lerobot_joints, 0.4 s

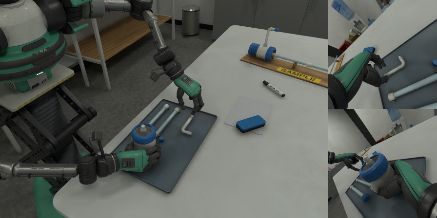R joints 22 25 -36 88 96 -33 4, 492 33 52, -18 93 -33, 98 19 1, 43, tips 14 17 123, 22 75 124, 4 74 124, -12 79 121, -27 83 109. L joints 78 63 -90 108 42 -53 61, 542 246 69, 1 1 -100, -100 0 -1, 29, tips 15 -25 124, 23 -69 126, 6 -70 125, -10 -40 66, -21 -39 60. Torso joints 230. Base. Camera 858 -426 667, -42 66 -63, 86 51 -4
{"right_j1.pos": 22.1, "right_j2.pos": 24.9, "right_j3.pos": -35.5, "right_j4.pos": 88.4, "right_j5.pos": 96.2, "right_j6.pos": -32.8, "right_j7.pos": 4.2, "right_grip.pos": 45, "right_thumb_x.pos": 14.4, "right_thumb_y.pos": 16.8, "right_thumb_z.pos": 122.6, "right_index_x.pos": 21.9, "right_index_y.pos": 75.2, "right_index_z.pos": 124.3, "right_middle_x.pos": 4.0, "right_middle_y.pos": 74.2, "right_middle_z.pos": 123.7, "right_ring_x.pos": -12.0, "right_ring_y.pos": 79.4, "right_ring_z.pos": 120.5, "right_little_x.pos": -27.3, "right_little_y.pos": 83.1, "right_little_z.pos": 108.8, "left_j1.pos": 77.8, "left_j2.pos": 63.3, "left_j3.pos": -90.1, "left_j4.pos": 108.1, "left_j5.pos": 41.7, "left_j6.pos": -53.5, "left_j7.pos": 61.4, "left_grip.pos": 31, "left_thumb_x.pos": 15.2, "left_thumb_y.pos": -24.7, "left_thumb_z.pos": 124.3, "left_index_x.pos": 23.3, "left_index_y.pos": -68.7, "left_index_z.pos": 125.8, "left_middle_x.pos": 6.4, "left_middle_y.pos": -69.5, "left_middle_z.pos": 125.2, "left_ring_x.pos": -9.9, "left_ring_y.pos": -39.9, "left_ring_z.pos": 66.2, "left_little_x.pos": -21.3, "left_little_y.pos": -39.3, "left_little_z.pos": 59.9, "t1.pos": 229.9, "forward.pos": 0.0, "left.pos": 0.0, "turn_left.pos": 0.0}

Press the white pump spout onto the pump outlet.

{"right_j1.pos": 22.3, "right_j2.pos": 25.1, "right_j3.pos": -35.7, "right_j4.pos": 88.8, "right_j5.pos": 95.8, "right_j6.pos": -32.7, "right_j7.pos": 4.7, "right_grip.pos": 29, "right_thumb_x.pos": 17.2, "right_thumb_y.pos": 62.6, "right_thumb_z.pos": 106.7, "right_index_x.pos": 20.4, "right_index_y.pos": 50.5, "right_index_z.pos": 119.0, "right_middle_x.pos": 4.8, "right_middle_y.pos": 58.9, "right_middle_z.pos": 117.8, "right_ring_x.pos": -12.1, "right_ring_y.pos": 70.3, "right_ring_z.pos": 119.6, "right_little_x.pos": -27.3, "right_little_y.pos": 80.0, "right_little_z.pos": 108.8, "left_j1.pos": 69.6, "left_j2.pos": 63.1, "left_j3.pos": -80.1, "left_j4.pos": 108.2, "left_j5.pos": 40.9, "left_j6.pos": -55.8, "left_j7.pos": 57.9, "left_grip.pos": 32, "left_thumb_x.pos": 15.3, "left_thumb_y.pos": -24.3, "left_thumb_z.pos": 124.3, "left_index_x.pos": 23.5, "left_index_y.pos": -69.3, "left_index_z.pos": 126.0, "left_middle_x.pos": 6.4, "left_middle_y.pos": -69.3, "left_middle_z.pos": 125.3, "left_ring_x.pos": -10.0, "left_ring_y.pos": -40.0, "left_ring_z.pos": 65.5, "left_little_x.pos": -21.5, "left_little_y.pos": -39.3, "left_little_z.pos": 60.2, "t1.pos": 228.4, "forward.pos": 0.0, "left.pos": -0.1, "turn_left.pos": 0.0}
